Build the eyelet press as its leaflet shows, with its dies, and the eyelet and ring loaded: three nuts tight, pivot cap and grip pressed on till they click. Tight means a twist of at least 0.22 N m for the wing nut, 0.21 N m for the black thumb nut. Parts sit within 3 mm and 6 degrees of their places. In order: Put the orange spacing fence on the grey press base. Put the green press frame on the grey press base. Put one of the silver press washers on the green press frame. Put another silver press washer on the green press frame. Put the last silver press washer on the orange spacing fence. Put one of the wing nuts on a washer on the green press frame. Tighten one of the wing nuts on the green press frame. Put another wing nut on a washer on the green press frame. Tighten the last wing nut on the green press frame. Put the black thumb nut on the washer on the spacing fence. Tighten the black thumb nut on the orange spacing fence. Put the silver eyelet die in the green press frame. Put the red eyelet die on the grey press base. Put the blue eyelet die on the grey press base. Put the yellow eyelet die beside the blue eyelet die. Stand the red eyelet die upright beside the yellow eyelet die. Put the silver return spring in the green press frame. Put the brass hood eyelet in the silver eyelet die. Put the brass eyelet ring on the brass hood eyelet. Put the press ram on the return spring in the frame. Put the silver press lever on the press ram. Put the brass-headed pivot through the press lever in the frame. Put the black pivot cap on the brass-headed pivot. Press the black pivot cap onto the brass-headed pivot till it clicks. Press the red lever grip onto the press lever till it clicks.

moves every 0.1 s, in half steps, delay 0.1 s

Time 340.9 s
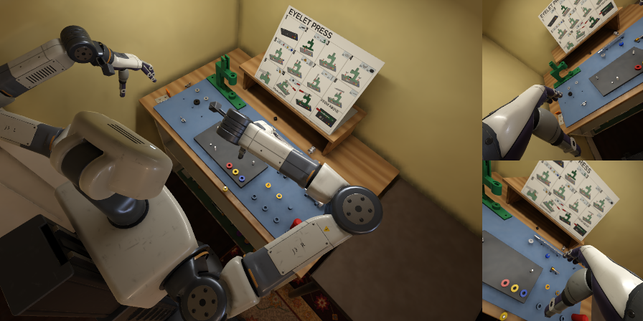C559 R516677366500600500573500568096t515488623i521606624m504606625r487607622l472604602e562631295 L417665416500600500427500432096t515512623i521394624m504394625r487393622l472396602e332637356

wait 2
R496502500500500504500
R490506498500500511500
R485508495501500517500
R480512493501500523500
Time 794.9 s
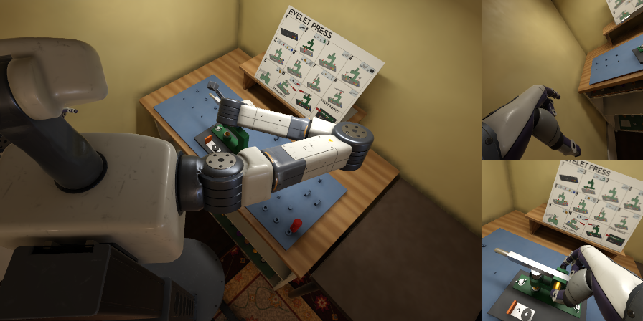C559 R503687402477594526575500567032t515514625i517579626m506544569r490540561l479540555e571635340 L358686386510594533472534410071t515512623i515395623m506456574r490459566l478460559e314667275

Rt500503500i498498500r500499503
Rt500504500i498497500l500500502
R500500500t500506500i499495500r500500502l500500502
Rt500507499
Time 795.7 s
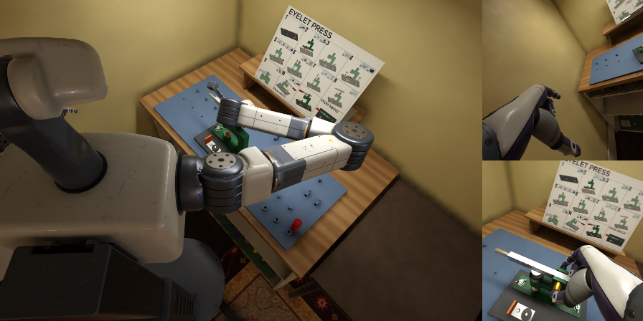C559 R503687403477594526575500567034t515513624i514580625m506544574r490540565l479540559e571635340 L358686386510594533472534410071t515512623i515395623m506456574r490459566l478460559e314667275

Rt500510499i501491499
Rt500511499
Ri502490499
Rt500512499i502489499
hold
Rt500513499i501488499
hold
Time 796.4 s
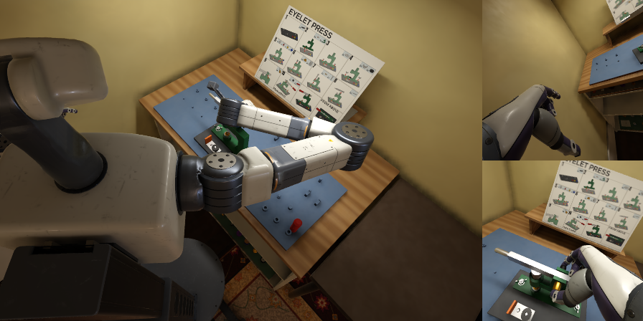C559 R503687402477594526575500567033t515514624i515580625m506544574r490540566l478539560e571635340 L358686386510594533472534410071t515512623i515395623m506456574r490459566l478460559e314667275

Rt500514498i501487499
Ri501486499
Rt500515498
Rt501515498i502485499
Rt501516498i502485498
Ri502484498
Rt501517498
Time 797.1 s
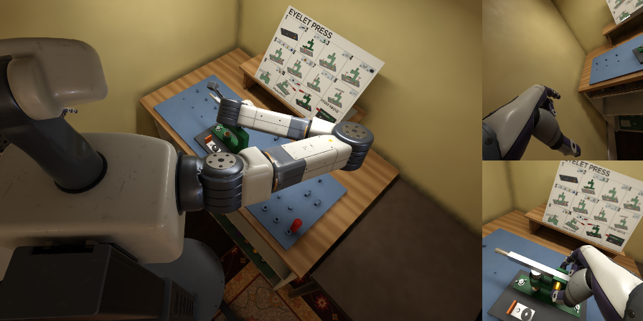C559 R503687402477594526575500566033t515514624i515580626m506544574r490540566l478539560e571635340 L358686386510594533472534410071t515512623i515395623m506456574r490459566l478460559e314667275

Rt501518498i501483498
Ri501483497
Rt501519497i501482497
hold
Rt501520497i502482497
Ri502481497
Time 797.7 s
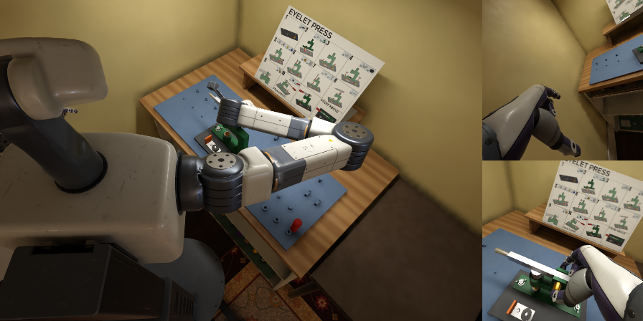C559 R503687402477594526575500567032t515514625i515579626m506544574r490540566l478539560e571635340 L358686386510594533472534410071t515512623i515395623m506456574r490459566l478460559e314667275

Rt501521497
Rt501521496
Rt502522496i502480496
Ri502479496
Rt502523496
hold
Ri502478495
Rt501524495
Ri502477495
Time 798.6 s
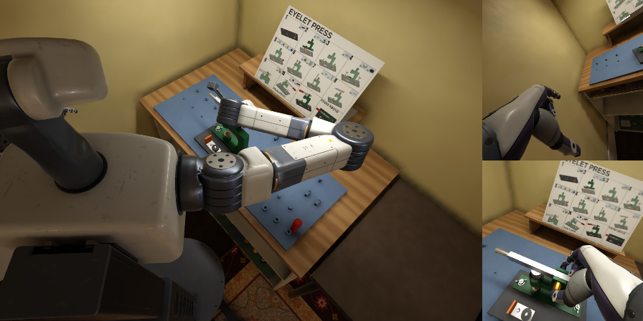C559 R503687402477594526575500567032t515514625i515579625m506544574r490540566l478539560e571635340 L358686386510594533472534410071t515512623i515395623m506456574r490459566l478460559e314667275

Rt501525495
Ri503476496
Rt501526495
Rt501526494i503475495
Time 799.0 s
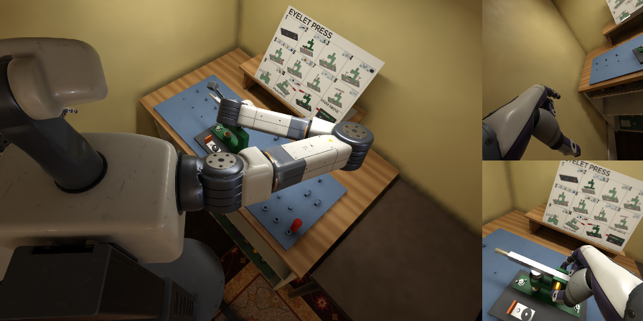C559 R503687402477594526575500567032t515514625i514579625m506544574r490540566l478539560e571635340 L358686386510594533472534410071t515512623i515395623m506456574r490459566l478460559e314667275

Ri503475495
Rt501527494i503474495
Rt502527494
Ri503473494
Rt502528494
hold
Rt502529494i504472494
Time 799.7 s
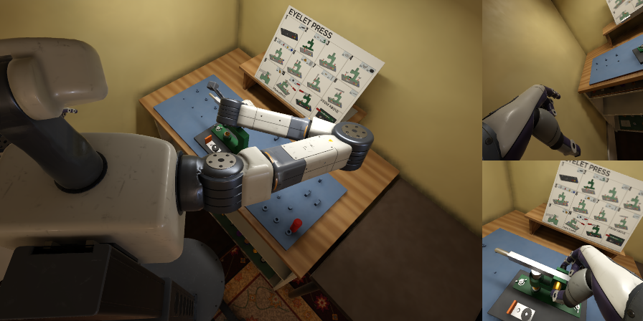C559 R503687402477594526575500567032t515515624i514579625m506544574r490540566l478539560e571635340 L358686386510594533472534410071t515512623i515395623m506456574r490459566l478460559e314667275

hold
Ri504471494
Rt502530493i503471493
Ri502470493
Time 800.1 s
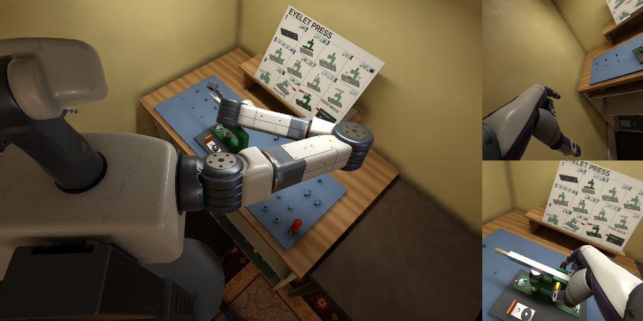C559 R503687402477594526575500567032t515514624i516579626m506544574r490540566l478539560e571635340 L358686386510594533472534410071t515512623i515395623m506456574r490459566l478460559e314667275

Rt502531493
Rt502523496i501478496
Rt502516498i502484499
Rt501514498i502486499
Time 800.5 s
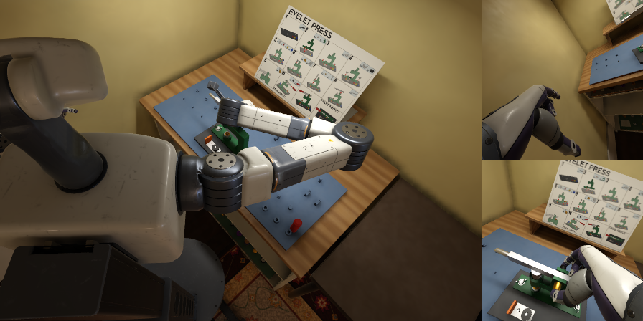C559 R503687402477594526575500566032t515514624i515579625m506544574r490540566l478539560e571635340 L358686386510594533472534410071t515512623i515395623m506456574r490459566l478460559e314667275

R500498500t501512499i502488499
Rt501510499i501490499
R500500500t501508500i501492500
Rt501506500i500494500
Rt501505500i500496500
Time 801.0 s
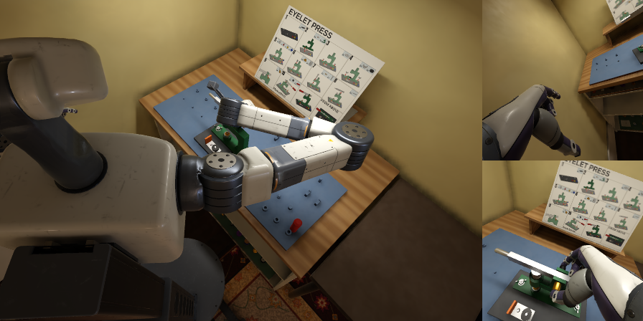C559 R503687402477594526575500566033t515513625i516580626m506544574r490540566l478539560e571635340 L358686386510594533472534410071t515512623i515395623m506456574r490459566l478460559e314667275

Rt501503500i500498499
Rt500501500i500500499
Rt500499500i500502500
Rt500497500i500503500
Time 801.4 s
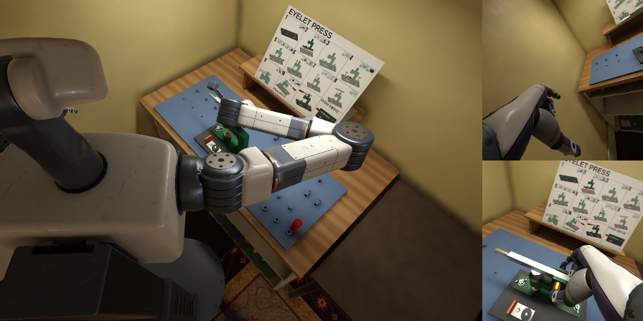C559 R503687402477594526575500567035t516513625i516581626m506544574r490540566l478539560e571635340 L358686386510594533472534410071t515512623i515395623m506456574r490459566l478460559e314667275

Rt500496500i500504500
Rt500494500i500506500
Rt500493500i500506500
hold
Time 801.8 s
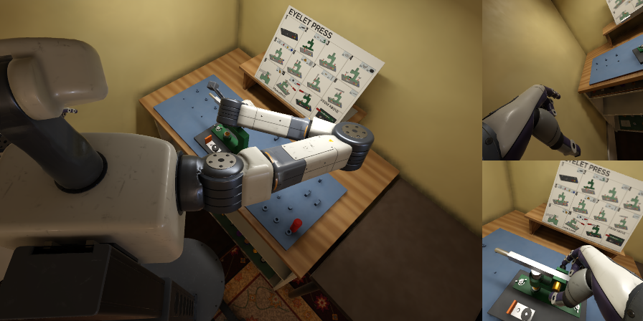C559 R503687402477594526575500567043t515508625i515587626m506544574r490540566l478539560e571635340 L358686386510594533472534410071t515512623i515395623m506456574r490459566l478460559e314667275

hold
R500498500
R502496499
R505484496
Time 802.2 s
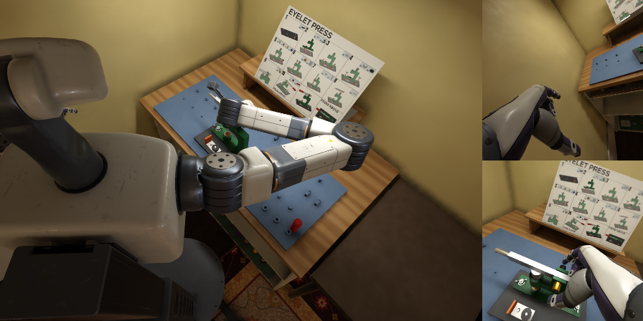C559 R503687402477594526575500567048t516503625i515590626m506544574r490540566l478539560e571635340 L358686386510594533472534410071t515512623i515395623m506456574r490459566l478460559e314667275

R508472492500498500500
R511458489498492501500
R512456486497486499500
R508468492
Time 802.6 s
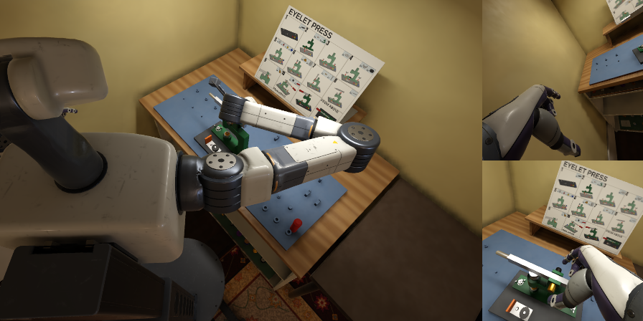C559 R504681401476594525572501569048t516503625i515590626m506544574r490540566l478539560e572632337 L358686386510594533472534410071t515512623i515395623m506456574r490459566l478460559e314667275

R503488497
hold
hold
hold
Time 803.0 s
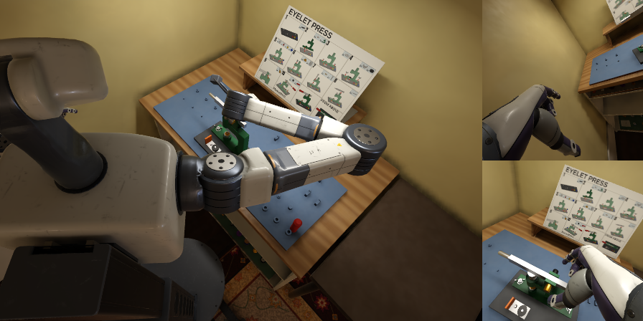C559 R505678400476594523570500571048t516503625i515590626m506544574r490540566l478539560e574630334 L358686386510594533472534410071t515512623i515395623m506456574r490459566l478460559e314667275

hold
hold
Re500516496
Re498528494
Re499536492
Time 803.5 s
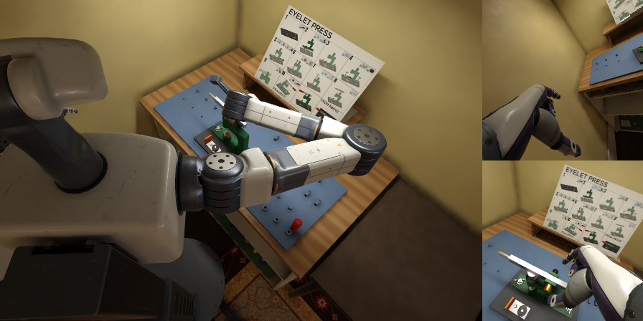C559 R505678400476594524570500571048t516503625i515590626m506544574r490540566l478539560e574631334 L358686386510594533472534410071t515512623i515395623m506456574r490459566l478460559e314667275

Re499534492
Re495534493
Re493536494
Re492544492
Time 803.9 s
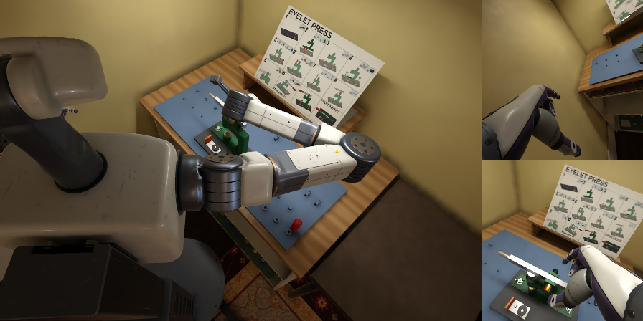C559 R505678400476594523570500571048t516503625i515590626m506544574r490540566l478539560e573637332 L358686386510594533472534410071t515512623i515395623m506456574r490459566l478460559e314667275

Re490548491
Re488550492
R500500500500500500500e483556492
Re479562492
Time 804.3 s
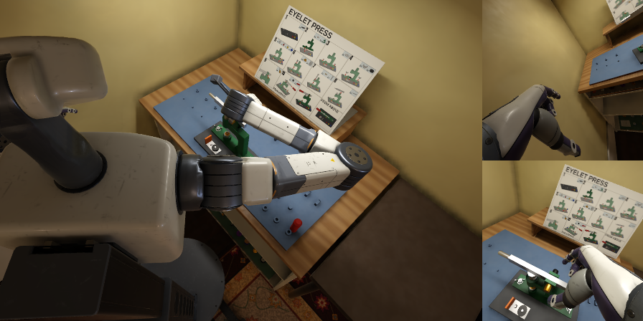C559 R505678400476594523570500571048t516503625i515590626m506544574r490540566l478539560e571646331 L358686386510594533472534410071t515512623i515395623m506456574r490459566l478460559e314667275

Re476568489
Re467572490
Re464570491
hold
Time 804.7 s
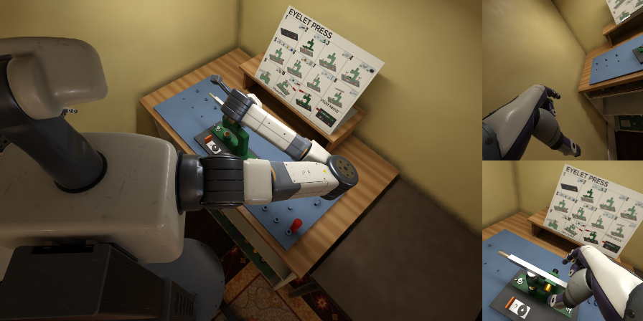C559 R505678400475594523570501571048t516503625i515590626m506544574r490540566l478539560e566659329 L358686386510594533472534410071t515512623i515395623m506456574r490459566l478460559e314667275

hold
hold
hold
R508494499496474500500
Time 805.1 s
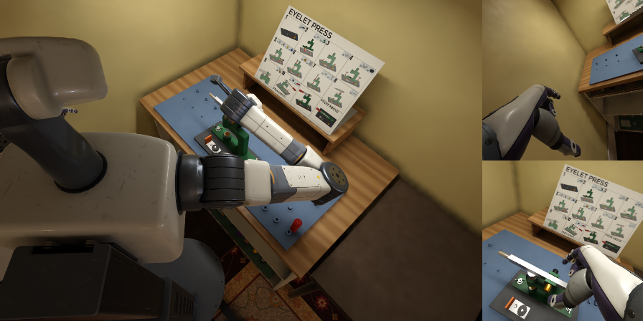C559 R505678400476594523570501571048t516503625i515590626m506544574r490540566l478539560e563664328 L358686386510594533472534410071t515512623i515395623m506456574r490459566l478460559e314667275

R518486497490448498500e551432450
R525482494490432498500e562404430
R523484492496430500500e550404429
R520488496503430501500e529448429
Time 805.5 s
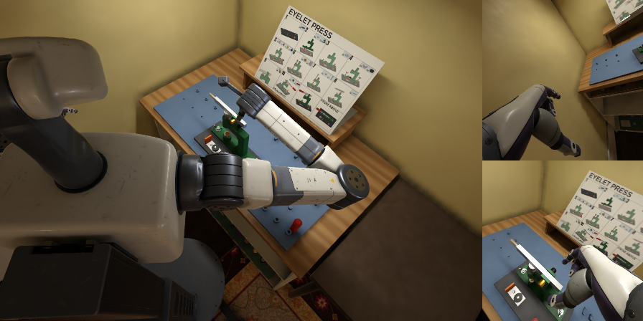C559 R508676399472596509543504590048t516503625i515590626m506544574r490540566l479539560e571654320 L358686386510594533472534410071t515512623i515395623m506456574r490459566l478460559e314667275

R520490496507434501500e508498436
R524492494516436502500e490538435
R529492492524438501500e480554432
R532496489534444494500
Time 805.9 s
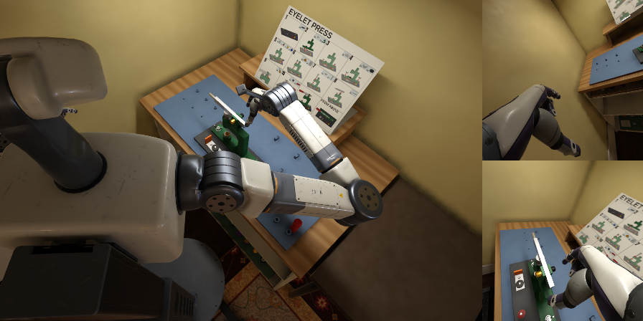C559 R512674397469595502499498600048t516503625i515590626m506544574r490540566l479539560e574650308 L358686386510594533472534410071t515512623i515395623m506456574r490459566l478460559e314667275

R537496484545452488500
R540498481550466474500
R542498480548482464500
R529500486534492468500
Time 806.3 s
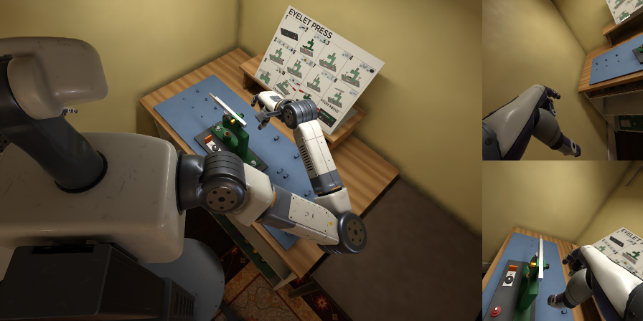C559 R520673395477595522469471591048t516503625i515590626m506544574r490540566l479539560e567663293 L358686386510594533472534410071t515512623i515395623m506456574r490459566l478460559e314667275

R514500492
hold
hold
hold
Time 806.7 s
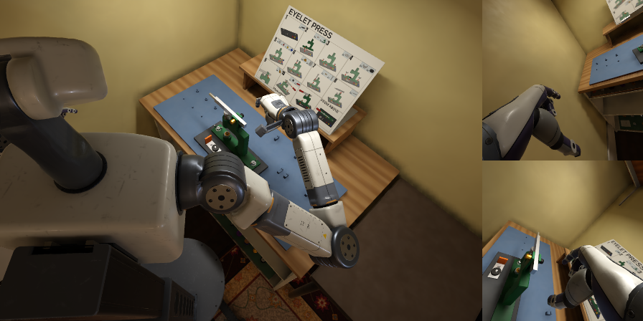C559 R523673394486594532463465586048t516503625i515590626m506544574r490540566l479539560e563667286 L358686386510594533472534410071t515512623i515395623m506456574r490459566l478460559e314667275

hold
hold
hold
L491488499
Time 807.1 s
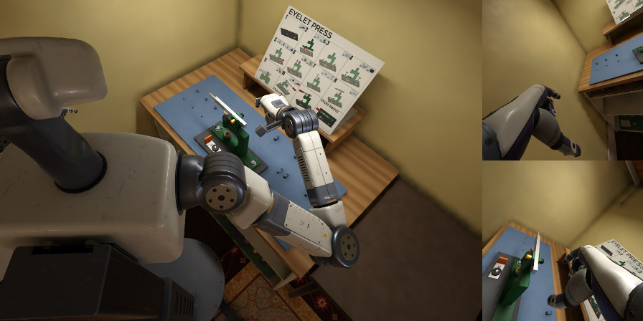C559 R523673394486594532464465586048t516503625i515590626m506544574r490540566l479539560e563667286 L358686386510594533472534410071t515512623i515395623m506456574r490459566l478460559e314667275

L482474499
L473460498
L469452498
L466450497
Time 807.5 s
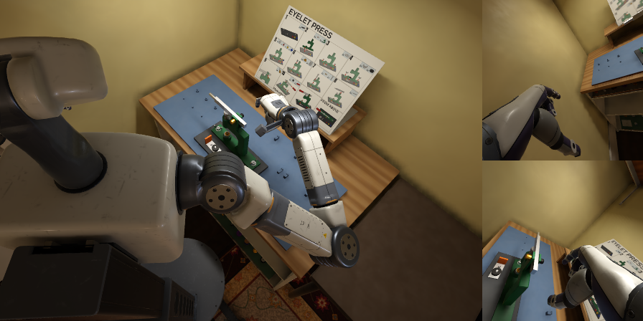C559 R523673394486594532464465586048t516503625i515590626m506544574r490540566l479539560e563667286 L355680386510594533472534410071t515512623i515395623m506456574r490459566l478460559e313664274

L469456498
L480472500
L491488499
hold
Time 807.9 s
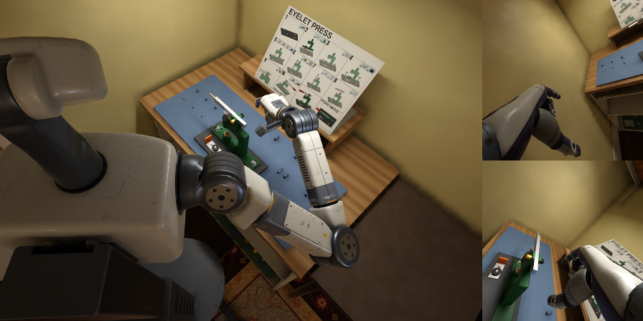C559 R523673394486594532464465586048t516503625i515590626m506544574r490540566l479539560e563667286 L349673385510594533472534410071t515512623i515395623m506456574r490459566l478460559e310660274

L500500500
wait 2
B500500498
B499499491
B497498481
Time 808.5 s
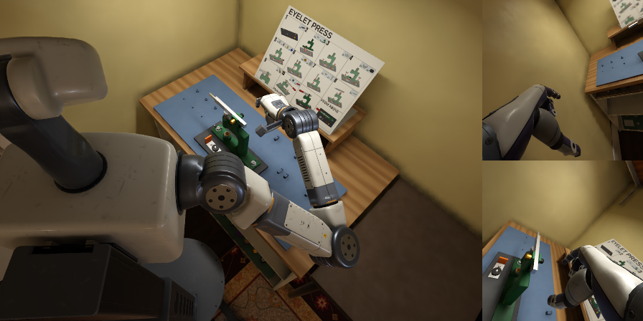C559 R523673394486594532464466587048t516503625i515590626m506544574r490540566l479539560e563667286 L349673385510594533472534410071t515512623i515395623m506456574r490459566l478460559e310660274

B495496469
B494495459
B492493450
B491492440
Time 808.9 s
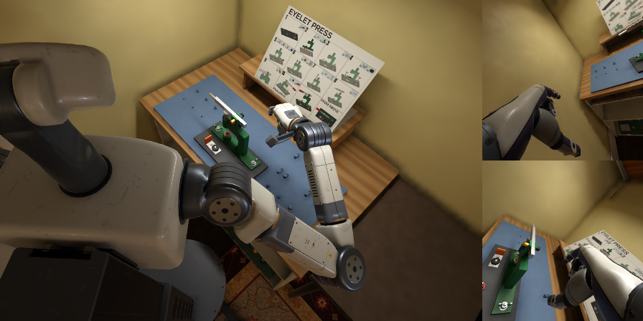C559 R535673383489594533472465590048t516503625i515590626m506544574r490540566l479539560e564667274 L362673392513594531463534413071t515512623i515395623m506456574r490459566l478460559e311660283

B491490433
B491489427
B490488423
B490487420
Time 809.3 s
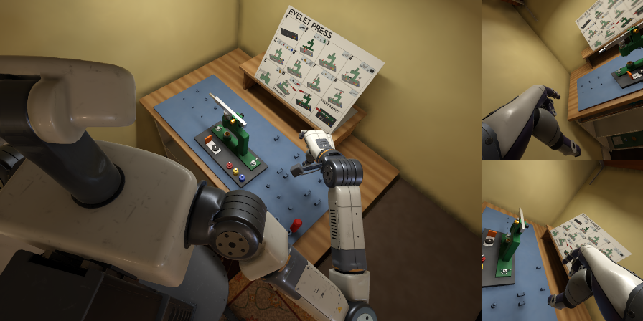C559 R558673358496594534491465593048t516503625i515590626m506544574r490540566l479539560e564667247 L389673401519594528447534422071t515512623i515395623m506456574r490459566l478460559e317660303

B491486418
R500500500 B492485417
B493485419
B494485422
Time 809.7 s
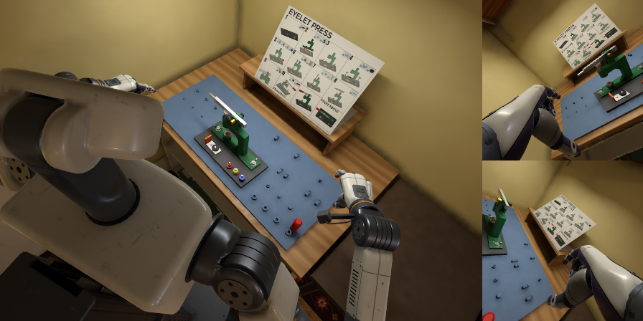C559 R578673323504594534513465593048t516503625i515590626m506544574r490540566l479539560e557667214 L424673405525594523430534437071t515512623i515395623m506456574r490459566l478460559e331660327

B496486426
B497487432
B497488440
B498490448
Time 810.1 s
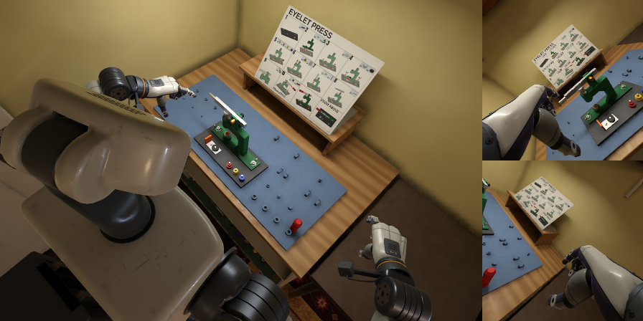C559 R590673291511594533532465588048t516503625i515590626m506544574r490540566l479539560e546667188 L456673403529594517418534453071t515512623i515395623m506456574r490459566l478460559e350660347

B499492458
B500494468
B500496479
B500498490
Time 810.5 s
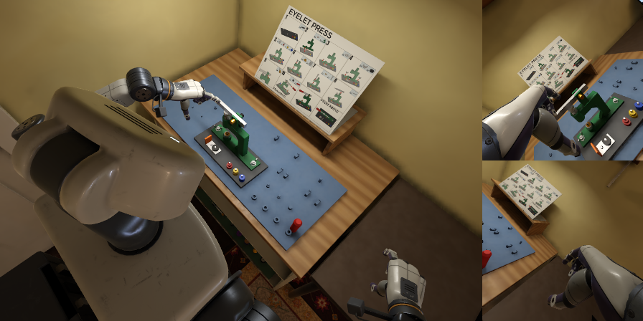C559 R593673273515594531542465584048t516503625i515590626m506544574r490540566l479539560e537667173 L474673399531594514414534463071t515512623i515395623m506456574r490459566l478460559e363660357

hold
hold
hold
hold
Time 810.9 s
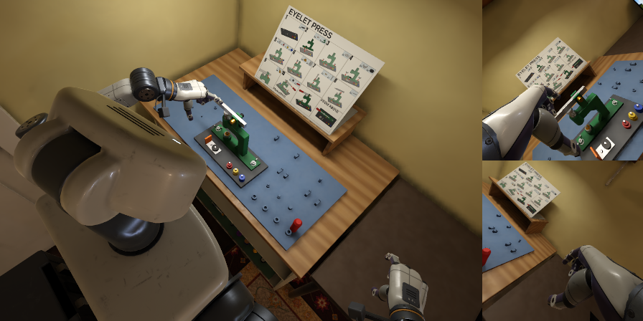C559 R594673272515594531543465583048t516503625i515590626m506544574r490540566l479539560e536667172 L475673399532594513413534464071t515512623i515395623m506456574r490459566l478460559e365660358

hold
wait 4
Li501500501m500500501
Li503500501m499499512
Li506499501m498490532
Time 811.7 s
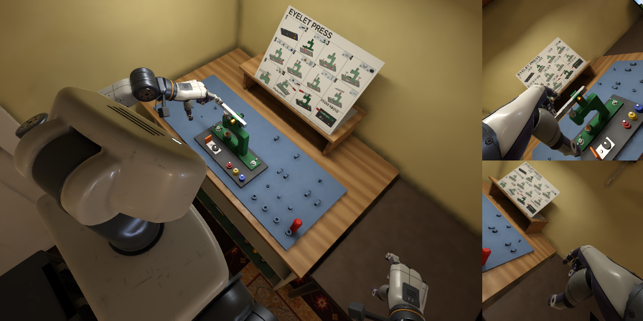C559 R594673271515594531543465583048t516503625i515590626m506544574r490540566l479539560e536667172 L475673399532594513413534464071t515512623i515395623m506456574r490459566l478460559e365660358

Li507500500m499461546
Li506500500m501441537
Lm502448518
Lm502476503
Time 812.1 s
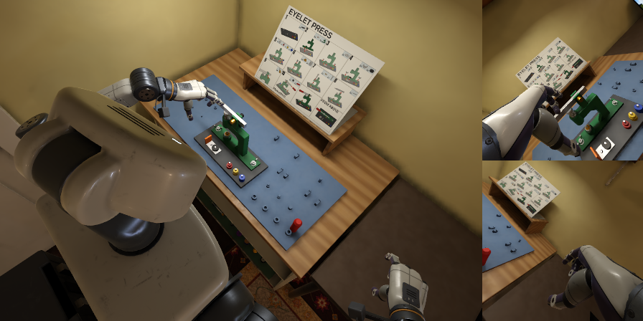C559 R594673271515594531543465583048t516503625i515590626m506544574r490540566l479539560e536667172 L475673399532594513413534464088t515512623i522395624m505423622r490459566l478460559e365660358

Lm500490499
Lm500496500
Lt500498501i500502501m500501500
L509504492497500499500t500482501i500517501m500513500
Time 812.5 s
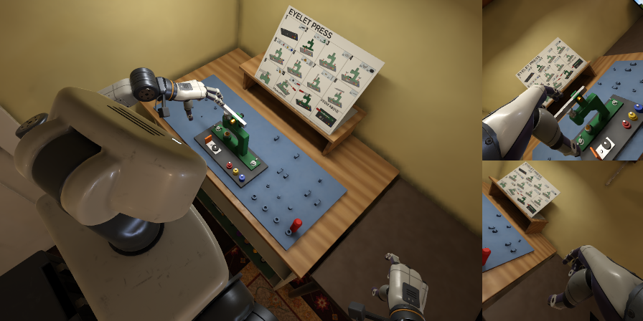C559 R594673271515594531543465583048t516503625i515590626m506544574r490540566l479539560e536667172 L475673399532594513413534464096t515512623i524394624m506395625r490459566l478460559e365660358

L525512476491498499500t500482501i500516501m500512500
L547522456481496502500i500512500m500512500
L564528440472492501500t500487500i500511500m500512500
L577536430461490499500t500492500i500512500m500512500
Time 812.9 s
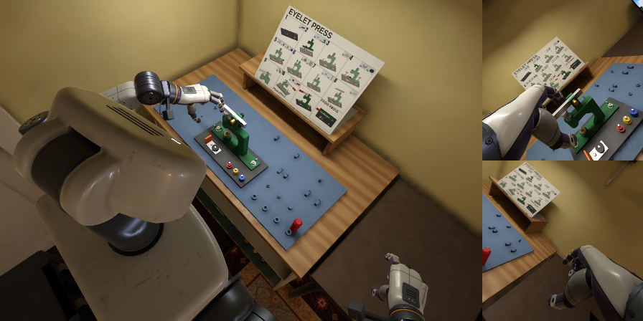C559 R594673271515594531543465583048t516503625i515590626m506544574r490540566l479539560e536667172 L480675395531595508414532461071t515495624i524410625m506407625r490459566l478460559e367660361

L583540424451488497500t500492500i500512500m500512500e570540546
L585542423445488493500t500496500i500505500m500505500e582574519
L586544420441486490500t500497500i500503500m500505500
L587546418443486489500t500497500m500504500
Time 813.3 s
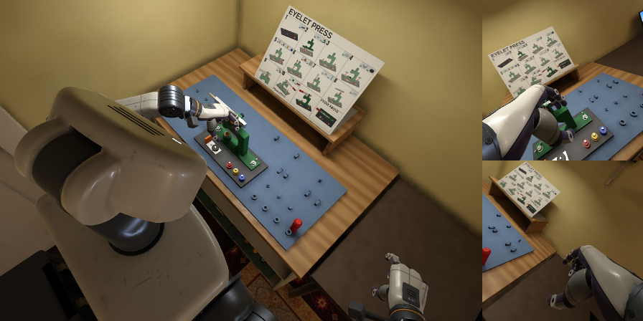C559 R594673271515594531543466583048t516503625i515590626m506544574r490540566l479539560e536667172 L496683380534592481418519446048t515485624i524423625m506421625r490459566l478460559e380667370

L586548416447488488500t500499500i500502500m500501500r500500499
L586548416456490488500t500494499i500504499m500503499r500500498l501500499
L585548414465492489500t500498500i500502500m500502500r500500499l501501500
L585546414477494492500t501493499i500503499m500505499r500500499l500500499
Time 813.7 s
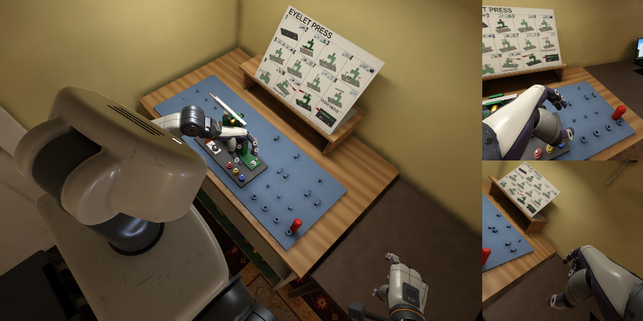C559 R594673271515594531543466583048t516503625i515590626m506544574r490540566l479539560e536667172 L513692362543577453424504435043t515483624i524426625m506424625r490459566l479460559e396686362

L585546414t500501501i500498501m500500501r500500501l500500501
L583548415i500498500l500500501
L583548415
L580548418i500499500m500499500
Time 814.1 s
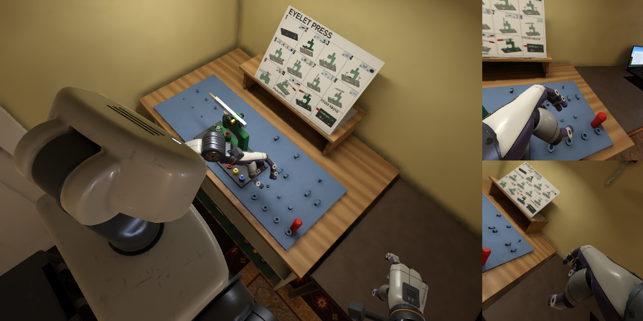C559 R594673271515594531543466583048t516503625i515590626m506544574r490540566l479539560e536667172 L531701345547570447425499433040t515480624i524426625m506426625r490460566l479461559e412699349

L577550421
L563548434e550514464
L546542450e533504495
L527528471e517498510
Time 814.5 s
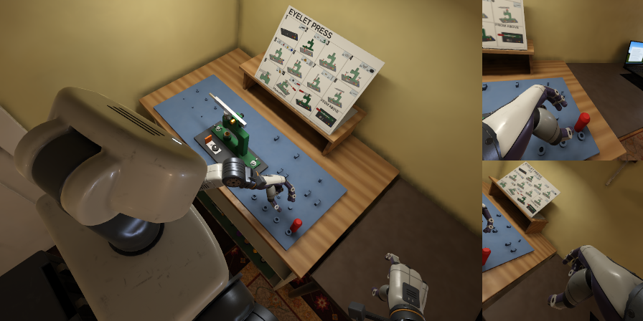C559 R594673271515594531543466583048t516503625i515590626m506544574r490540566l479539560e536667172 L546710330547571447425500433042t515481625i524425625m506425625r490460566l479461560e426704337

L510514487e507498506
hold
hold
L500498500
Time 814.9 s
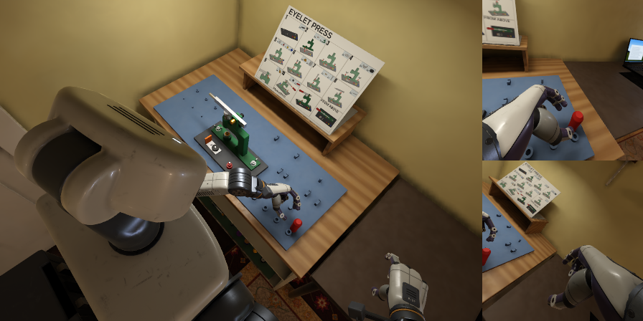C559 R594673272515594531543466583048t516503625i515590626m506544574r490540566l479539560e536667172 L550714326547571447426500433042t515481625i524425625m506425625r490460566l479461560e428704338

L504502498
L512516488e509500505
L521530478e514498507
L527540471e518500497
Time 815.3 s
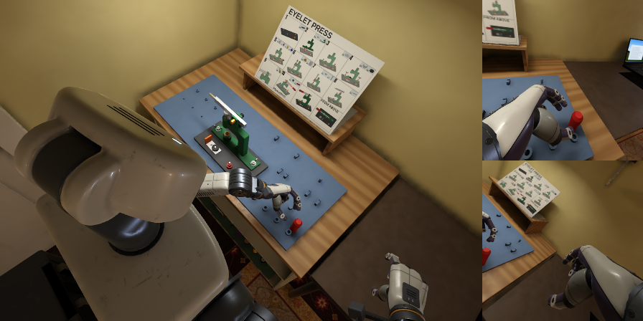C559 R594673271515594531543466583048t516503625i515590626m506544574r490540566l479539560e536667172 L550714326547571447426500433042t515481625i524425625m506425625r490460566l479461560e429704338

L527540471e520504481
L522534475e516506476
L514522481e512504482
L507512491e505502491
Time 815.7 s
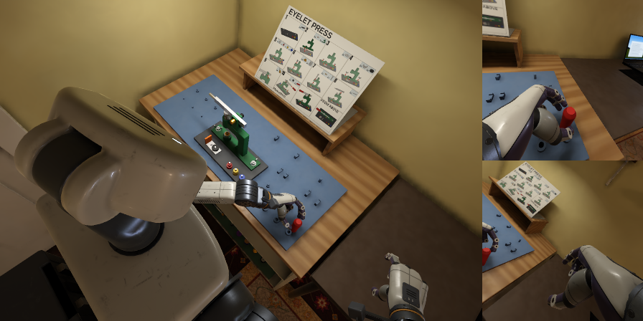C559 R594673271515594531543466583048t516503625i515590626m506544574r490540566l479539560e536667172 L556723320547571447425500433042t515481625i524425625m506425625r490460566l479461560e432704336

Le500500496
hold
hold
Lt500498500i500501500m500502500
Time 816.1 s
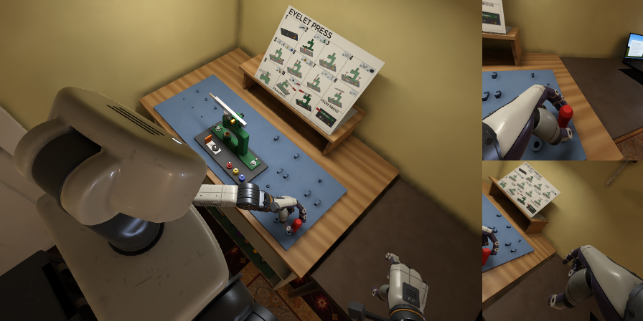C559 R594673271515594531543465583048t516503625i515590626m506544574r490540566l479539560e536667172 L556724319547571447426500433042t515481625i524425625m506425625r490460566l479461560e433704335

Lt500494500i500505500m500505500
Lm500505500
Lt500495500i500505500m500505500
Lt500495500i500505500m500505500
Lt500495500i500505500m500505500
